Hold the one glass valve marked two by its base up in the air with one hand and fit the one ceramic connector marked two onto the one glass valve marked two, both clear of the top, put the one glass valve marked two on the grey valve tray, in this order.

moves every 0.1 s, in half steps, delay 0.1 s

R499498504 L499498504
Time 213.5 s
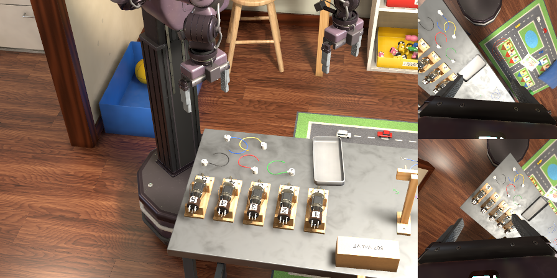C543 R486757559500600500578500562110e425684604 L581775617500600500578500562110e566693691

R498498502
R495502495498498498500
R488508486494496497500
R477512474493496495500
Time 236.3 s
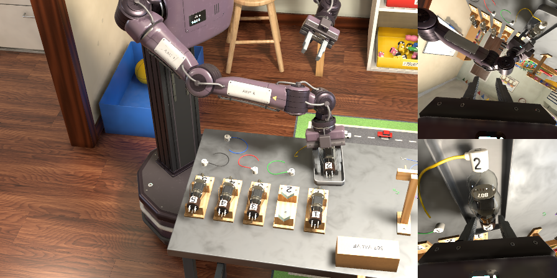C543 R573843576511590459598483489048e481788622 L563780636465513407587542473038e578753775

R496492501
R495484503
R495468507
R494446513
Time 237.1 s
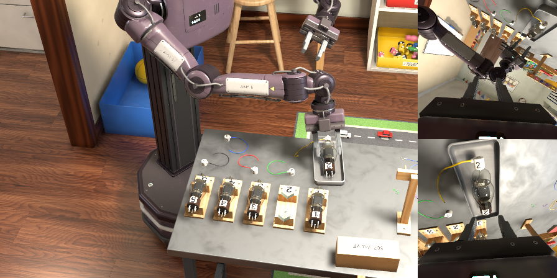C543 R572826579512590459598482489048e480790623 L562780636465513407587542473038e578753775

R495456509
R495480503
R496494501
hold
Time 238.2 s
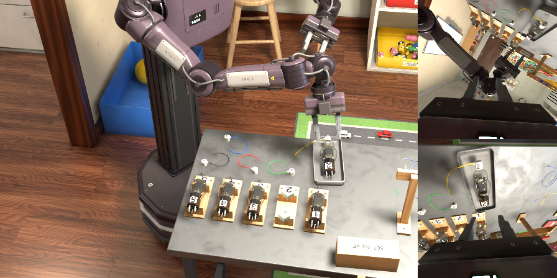C543 R571816581511591459598483489048e482789624 L563780636465513407587542473038e578753775

done
